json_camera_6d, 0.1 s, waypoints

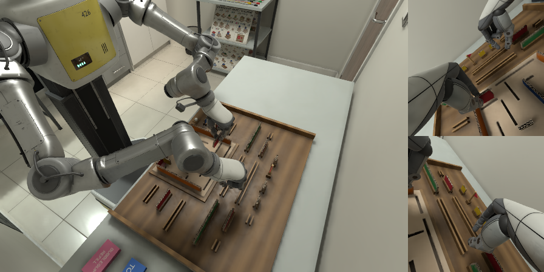R 81 148 685, 4 63 77, 100 -8 1, 7, tips 16 34 135, 17 67 136, 7 47 80, -11 44 71. L 54 3 788, 1 60 80, -87 -39 31, 0, tips 17 -41 134, 18 -57 136, 7 -48 68, -11 -46 60. Base. Camera 698, -3 -65 -76
{"right": {"position": [0.081, 0.148, 0.685], "rotation": [-0.068, -0.771, 0.633, 0.997, -0.078, 0.011], "gripper": 0.007, "thumb": [0.016, 0.034, 0.135], "index": [0.017, 0.067, 0.136], "middle": [0.007, 0.047, 0.080], "ring": [-0.011, 0.044, 0.071]}, "left": {"position": [0.054, 0.003, 0.788], "rotation": [-0.495, 0.697, -0.518, -0.869, -0.390, 0.305], "gripper": 0.000, "thumb": [0.017, -0.041, 0.134], "index": [0.018, -0.057, 0.136], "middle": [0.007, -0.048, 0.068], "ring": [-0.011, -0.046, 0.060]}, "base": [0.000, 0.000, 0.000]}

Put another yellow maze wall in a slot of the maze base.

{"right": {"position": [0.157, 0.174, 0.660], "rotation": [0.418, -0.695, 0.585, 0.908, 0.295, -0.298], "gripper": 0.007, "thumb": [0.016, 0.034, 0.135], "index": [0.017, 0.067, 0.136], "middle": [0.007, 0.047, 0.080], "ring": [-0.011, 0.043, 0.071]}, "left": {"position": [0.054, 0.003, 0.788], "rotation": [-0.495, 0.697, -0.519, -0.869, -0.391, 0.305], "gripper": 0.001, "thumb": [0.018, -0.053, 0.130], "index": [0.020, -0.044, 0.131], "middle": [0.007, -0.048, 0.068], "ring": [-0.011, -0.045, 0.061]}, "base": [0.000, 0.000, 0.000]}
